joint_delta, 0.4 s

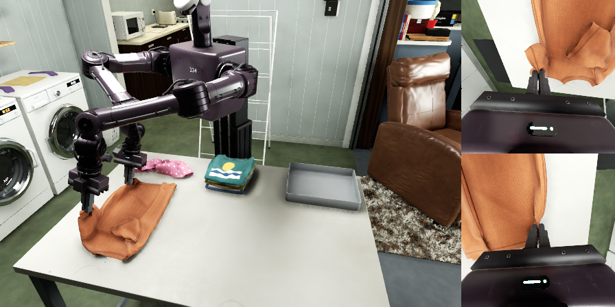R joints 98 15 -114 106 -67 -15 -32, 457 -28 844, 28 -1 -96, 49 -86 15, 4. L joints 97 15 -108 64 -65 2 -16, 656 79 900, 28 -5 -96, -37 92 -16, 3. Torso joints 698. Base. Camera 876 901 1513, -63 -59 -51, -67 74 -1

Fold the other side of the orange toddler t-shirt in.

R502431504481450495552501 L495617538609492481584501 B500500500
